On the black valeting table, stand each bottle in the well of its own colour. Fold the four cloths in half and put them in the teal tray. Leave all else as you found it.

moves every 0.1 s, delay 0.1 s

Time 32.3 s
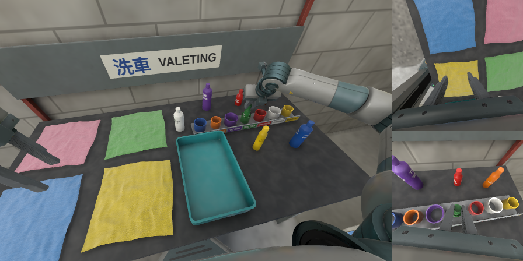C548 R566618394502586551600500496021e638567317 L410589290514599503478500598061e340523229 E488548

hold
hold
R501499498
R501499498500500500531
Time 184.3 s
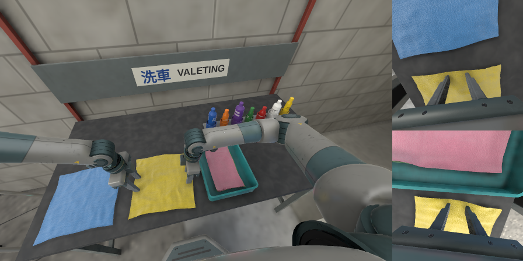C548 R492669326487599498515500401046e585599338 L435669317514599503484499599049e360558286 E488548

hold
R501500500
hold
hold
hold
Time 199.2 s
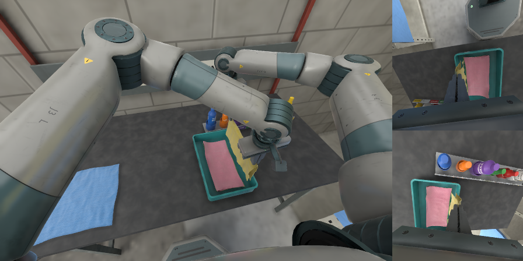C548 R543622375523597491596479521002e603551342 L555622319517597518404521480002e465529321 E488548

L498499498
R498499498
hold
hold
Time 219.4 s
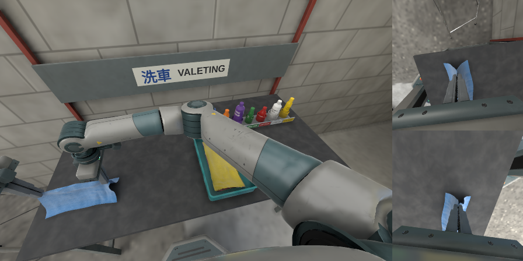C548 R412645310486599496524500403003e504580331 L356644297514599504476499597003e337553214 E488548

R509460502 L509459502
R515461505 L516461503
R527467509500499500500 L528467506500499500500
R539474513500498500500 L540474508500498500500
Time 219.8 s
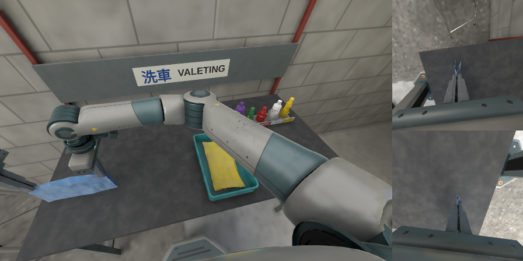C548 R414633311486599497524500403003e506573334 L358633298514599504476499597003e337552212 E488548

R550483517500497500500e542497522 L551482511500497500500e500490526
R557488519500497500500e550501523 L559487513500497500500e499488533
R562492520500497499500 L563491514500497500500e501487539
R564493521500497499500 L566492514500497500500e503486545
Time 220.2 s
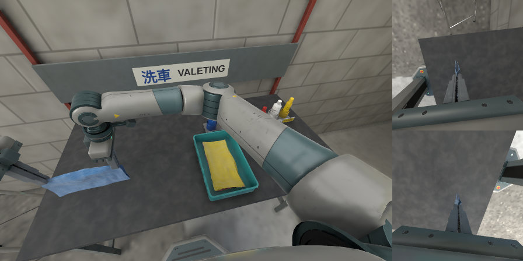C548 R430626317486599496527500404003e518570342 L375626302513599504473499596003e337549218 E488548

R564493521500496499500 L566493514500497500500
R564493521500496499500 L566492514500497500500
R564493521500496499500 L565493514500496499500
R564493521500496499500 L566493514500496499500
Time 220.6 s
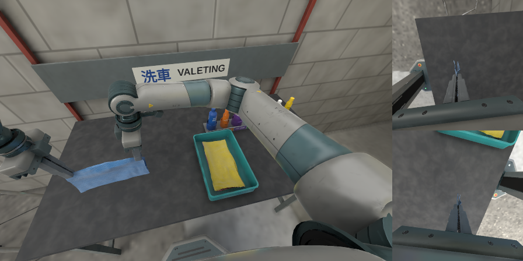C548 R450624324486599496531501405003e538570348 L395624307512599505470499595003e338544233 E488548

R564493521 L566493514500496499500
R564493522500496500500 L567492514500497499500e522484564
R564493522499496500500 L567492514500496499500
R563493523499494500500 L567493513500495499500
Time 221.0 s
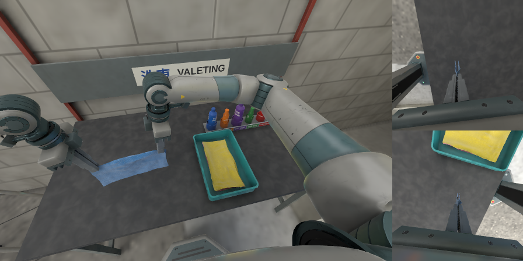C548 R470622332486599496535501406003e559569350 L416622312513599505466500594003e342540253 E488548

R561494524499493499500 L566494511500493500500
R559495525500491499500 L566495509500491500500
R556496527500489499500 L567496506500489499500e543491562
R555497529499486499500 L568496504500486499500e546490560
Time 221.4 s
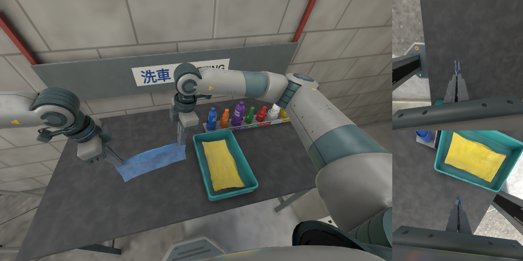C548 R489620340487599494542500409003e579568349 L437620316512599506458500591003e352536274 E488548

R552498531499484499500 L568497502499484499500e550490558
R550498531499482499500 L568498501499482499500e554494556
R547498532499481498500 L568499501499481498500e557496552
R544499531499481498500 L568499501499480498500
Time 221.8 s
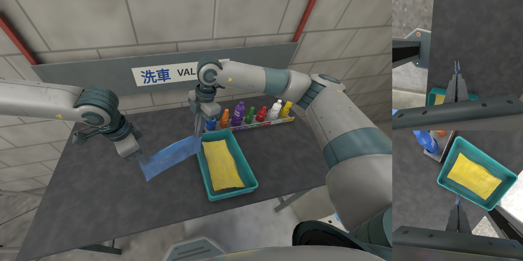C548 R505620350489599490558499418003e594566345 L459620317511599507443501582003e368532293 E488548

R541499531500481498500 L568499500499480498500
R540499529500481499500 L568499501499480498500
R539499528500480499500 L567499501500481498500e568501537
R537499526499480499500 L566500501500481498500e567500532
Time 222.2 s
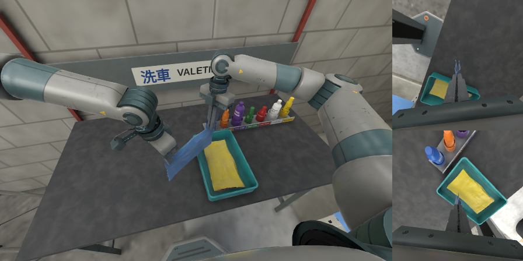C548 R519620360493599487574497433003e603565342 L481619318511599508426503567003e388532309 E488548

R534499525499479498500 L566499501500480498500e567501528
R531499523499479497500 L566500500499479497500e567502523
R528500521499478497500 L566500500499478497500e564506520
R525500518499477496500 L566500499499477496500e563507516
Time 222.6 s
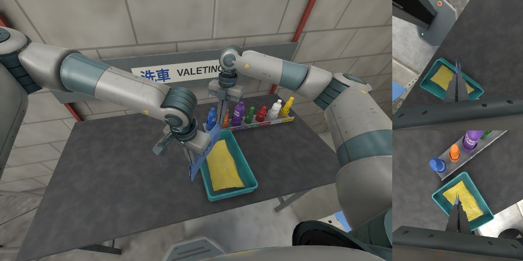C548 R529620368497599485586495449003e606564340 L499620319511599510414504551003e411531319 E488548

R521500515499477496500e496489503 L565500498499477495500e562508512
R518501512499477495500e493483505 L563501497499476495500
R515501509500477495500 L559502497499477494500
R512500507500477494500 L555501497499478494500
